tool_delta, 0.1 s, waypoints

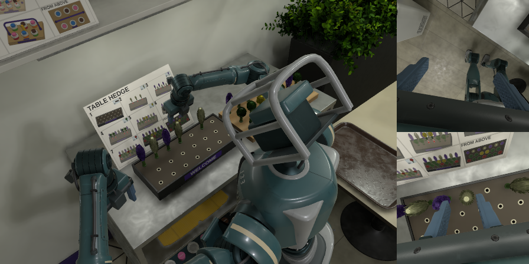R -143 841 924, -22 94 27, 76 0 65, 44. L -256 713 423, -1 100 0, 53 0 85, 110. Base. Camera 1897, -5 71 70, 100 6 0

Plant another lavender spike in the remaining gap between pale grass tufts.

R484603498499500500500 L500500500500499500500 B500500500
